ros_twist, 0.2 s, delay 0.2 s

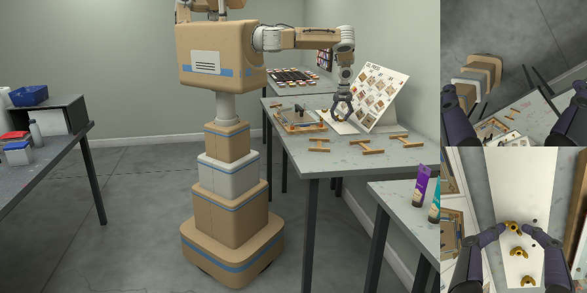R 397 -441 847, -1 0 -100, -63 78 1, 28, tips 0 -22 146, 0 22 146. L 391 428 1130, 0 0 -100, 98 18 0, 126, tips 0 101 127, 0 -103 129. Base. Camera -1158 -1090 1412, 65 65 -40, 68 -73 -6

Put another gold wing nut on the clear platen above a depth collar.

right_twist: {linear: {x: 0.000, y: 0.000, z: 0.000}, angular: {x: 0.00, y: 0.00, z: 0.00}}
right_gripper: {position: 0.023}
right_thumb: {thumb_x: 0.000, thumb_y: 0.025, thumb_z: 0.000}
right_index: {index_x: 0.000, index_y: -0.023, index_z: 0.000}
left_twist: {linear: {x: 0.000, y: 0.000, z: 0.000}, angular: {x: 0.00, y: 0.00, z: 0.00}}
left_gripper: {position: 0.126}
left_thumb: {thumb_x: 0.000, thumb_y: 0.000, thumb_z: 0.000}
left_index: {index_x: 0.000, index_y: 0.000, index_z: 0.000}
cmd_vel: {linear: {x: 0.000, y: 0.000}, angular: {z: 0.00}}
